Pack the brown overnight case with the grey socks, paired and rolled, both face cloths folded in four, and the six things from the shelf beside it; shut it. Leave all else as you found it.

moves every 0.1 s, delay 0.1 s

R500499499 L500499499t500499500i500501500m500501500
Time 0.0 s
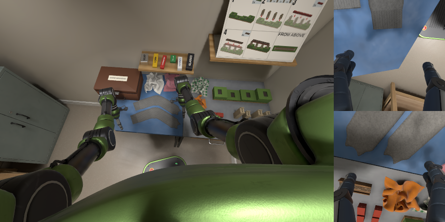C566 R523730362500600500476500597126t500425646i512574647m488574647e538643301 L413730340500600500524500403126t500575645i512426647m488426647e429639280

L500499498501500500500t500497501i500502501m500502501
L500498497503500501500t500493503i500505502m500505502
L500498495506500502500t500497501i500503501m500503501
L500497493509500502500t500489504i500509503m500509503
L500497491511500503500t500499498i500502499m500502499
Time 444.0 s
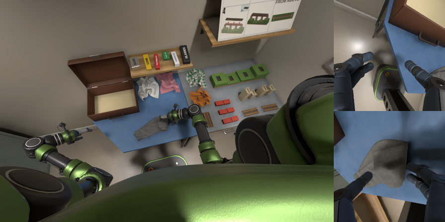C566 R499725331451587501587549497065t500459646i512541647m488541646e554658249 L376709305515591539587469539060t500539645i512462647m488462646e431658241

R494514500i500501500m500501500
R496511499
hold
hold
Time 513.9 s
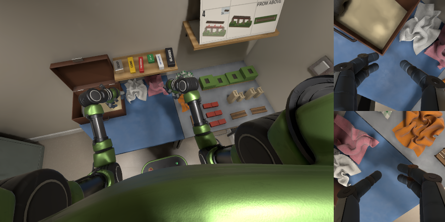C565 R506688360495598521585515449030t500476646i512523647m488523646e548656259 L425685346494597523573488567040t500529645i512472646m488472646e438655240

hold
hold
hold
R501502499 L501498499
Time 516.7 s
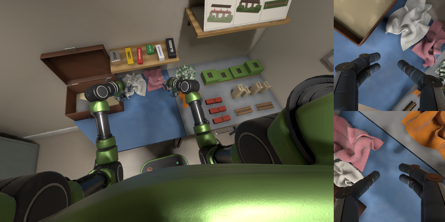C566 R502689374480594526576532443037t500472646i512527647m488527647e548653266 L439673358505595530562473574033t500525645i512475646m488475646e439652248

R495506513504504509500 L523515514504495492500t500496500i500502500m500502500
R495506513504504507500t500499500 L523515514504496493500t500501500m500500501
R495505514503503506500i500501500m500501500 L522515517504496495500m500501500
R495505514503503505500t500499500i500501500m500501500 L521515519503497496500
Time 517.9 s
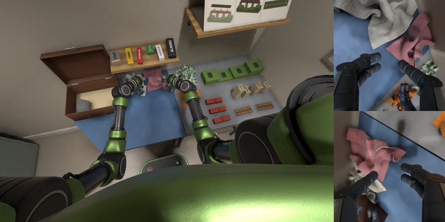C566 R496695389464585539560553440044t500469646i512530647m488530647e546653272 L460689381518590540546456577032t500525645i512476646m488477646e441651257

R496507512503503505500 L512518524503497496500
R496507512503503505500 L510519522503497496500
R497509512503502504500 L509521519503497496500
R497511511503502503500 L507522516502498497500
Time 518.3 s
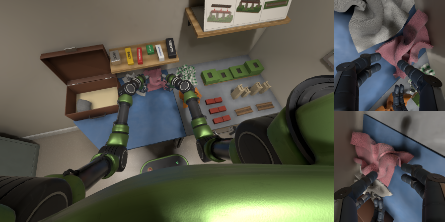C566 R494697394461582543555558440045t500468646i512530647m488530647e545652275 L464696390521588543541452578031t500524645i512476646m488477646e442649264

R498515510 L506523513
R498518508 L505524511
R498518507 L503521508
R499516504 L502517505
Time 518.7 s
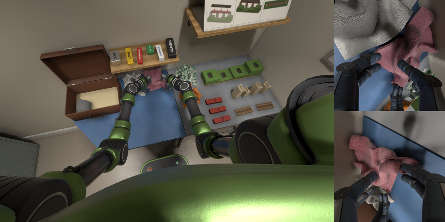C566 R493703398460580545553560440045t500468646i512530647m488530647e544652279 L466704395522587544539450578031t500524645i512476646m488477646e443646271

R499510502 L501510503
hold
hold
R500499499
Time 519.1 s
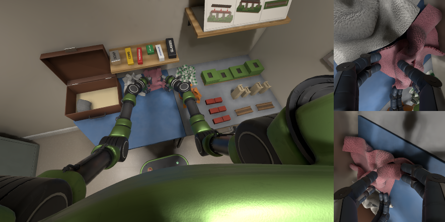C566 R493706399460580545553560440045t500468646i512530647m488530647e544651281 L466708396522587545539450578031t500524645i512476646m488477646e443645274

hold
hold
hold
hold
R499499499 L499499499
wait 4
R500501499 L500501499
R500503499 L500503499
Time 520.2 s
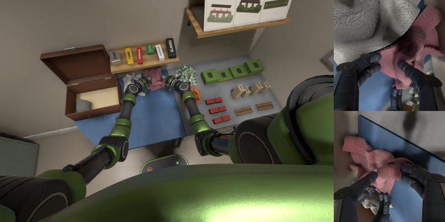C566 R493706399460580545553560440045t500468646i512530647m488530647e544651281 L466708396522587545539450578031t500524645i512476646m488477646e443645274

R500502499 L500504499
hold
L500502500
Li500500501
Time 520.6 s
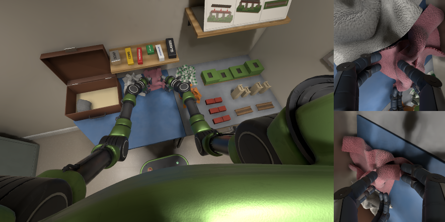C566 R493707399460580545553560440045t500468646i512530647m488530647e544651282 L466709396522587545539450578030t500524645i512477646m488477646e443645274

L500500499m500499501
hold
hold
Lm500498501
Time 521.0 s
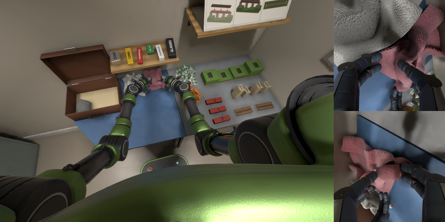C566 R493707399460580545553560440045t500468646i512530647m488530647e544651282 L466709396522587545539450578029t500524645i512478647m488478647e443645275

Li500498501
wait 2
R500500498 L501501497m500497501
R500500495500499500500 L502501494i500498500
R501501491499499499500 L503502489i500497500
R502502487498498498500 L504503485499500500500
R502503485498497498500 L505504481
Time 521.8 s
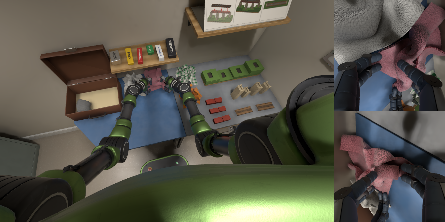C566 R493707397460580544554559440045t500468646i512530647m488530647e544651281 L467709394522587545539450578029t500524645i512478646m488478647e443645273

R502504484498497498500 L506505479498501500500m500496501
R503505483498497498500t500501500i500501500m500501500 L506506477i500496501m500495501
R503506482497497498500 L506507477498501500500m500494501
R503506481497496497500m500502501 L506508477498501500500i500495502m500493501
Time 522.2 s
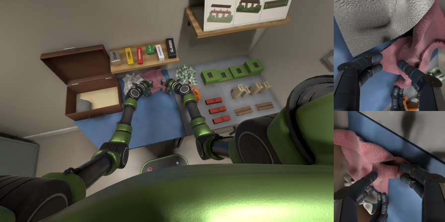C566 R494708392461582541557557441041t500469646i512527646m488527646e545652278 L468710389522587544539451578028t500524645i512479646m488480646e443647268

R503506481497496497500i500504501 L506508476498501501500i500493502m500492502
R503507481497496497500t500501500i500505502m500505502 L506509476498501501500m500490502
R503507481497497498500i500507502 L505509475497501501500i500490503m500489503
R503508480497497498500m500508502 L505510475i500489503m500488503
